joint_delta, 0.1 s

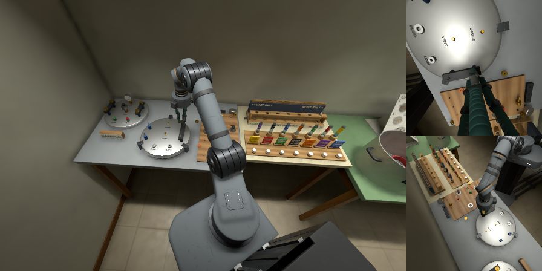R joints 22 -17 50 75 -12 64 -113, 659 -71 137, 0 8 -100, 100 -4 0, 24. Torso joints 824. Base. Head -28 51. Camera 7 133 832, 55 -30 -78, -47 -88 0

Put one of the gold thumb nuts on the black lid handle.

R502498509507508479505491 B500500500
